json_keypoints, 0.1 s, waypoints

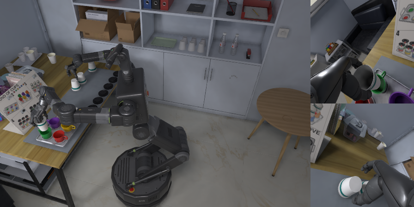R 537 -515 885, 0 1 -100, 77 -64 0, 79, tips 15 0 125, 24 93 125, 6 94 125, -10 40 66, -22 39 59. L 635 35 919, 0 0 -100, -71 -71 0, 65, tips 15 -6 125, 24 -87 125, 6 -86 125, -10 -41 65, -21 -39 59. Base. Camera -85 1235 2094, -3 -75 -66, -100 5 -1
{"right": {"points": [537.0, -515.9, 1004.6, 499.2, -483.7, 884.7, 574.8, -546.9, 884.4], "thumb": [14.6, 0.0, 124.7], "index": [23.8, 93.3, 125.5], "middle": [6.4, 93.6, 125.5], "ring": [-9.7, 40.0, 65.5], "little": [-21.7, 39.4, 59.5]}, "left": {"points": [634.9, 35.3, 1038.7, 604.7, 4.9, 918.8, 664.9, 64.9, 918.6], "thumb": [15.3, -6.4, 124.5], "index": [24.0, -86.9, 125.4], "middle": [6.1, -85.8, 125.3], "ring": [-9.5, -40.6, 65.1], "little": [-21.2, -39.1, 58.9]}, "base": [0.0, 0.0, 0.000]}

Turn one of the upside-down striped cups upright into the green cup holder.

{"right": {"points": [537.0, -516.0, 989.6, 499.2, -483.6, 869.8, 574.9, -547.0, 869.4], "thumb": [14.7, 0.2, 124.7], "index": [23.7, 93.5, 125.5], "middle": [6.3, 93.8, 125.5], "ring": [-9.7, 40.0, 65.4], "little": [-21.3, 39.4, 58.7]}, "left": {"points": [635.1, 35.4, 1018.7, 605.2, 5.4, 898.9, 664.4, 64.3, 898.5], "thumb": [15.6, -6.8, 124.5], "index": [23.3, -85.8, 125.4], "middle": [6.9, -84.8, 125.3], "ring": [-9.5, -40.6, 64.7], "little": [-20.7, -39.1, 58.0]}, "base": [-0.4, 0.2, 0.000]}
